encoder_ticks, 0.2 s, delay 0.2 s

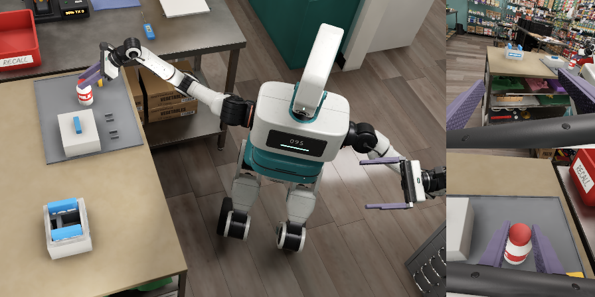R joints 123 139 -63 96 -126 87 5, 8 -843 116, 26 -73 -63, -94 -34 0, 37. L joints 23 64 28 118 -39 77 -6, 332 220 277, 22 -97 -13, -90 -25 35, 128. Torso joints 241. Base. Camera 1237 -182 1471, -61 -4 -79, -19 98 10
3444,3625,1333,3136,617,3034,2104,37,2305,2772,2362,3390,1603,2919,1983,128,241,0,0,2048

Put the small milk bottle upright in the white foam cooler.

3396,3582,1398,3105,634,3073,2102,28,2307,2773,2361,3389,1604,2919,1983,128,240,0,0,2048
